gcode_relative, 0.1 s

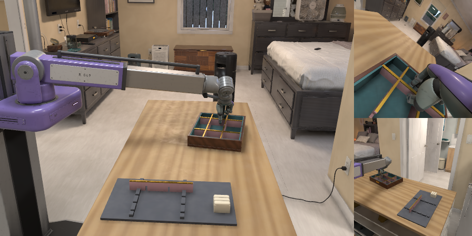R 745 390 43, -3 0 -100, -5 100 1, 8, tips 14 35 122, 23 59 122, 7 58 123, -8 29 64, -17 31 56. Base. Camera 894 -1112 618, -22 91 -35, 97 24 0

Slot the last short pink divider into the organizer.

G91 G1 X0.0 Y0.0 Z0.0 A0.0 B0.0 C0.0 S16.7
M100 (ring) -0.3 0.5 3.4
M100 (little) 0.0 0.0 4.2
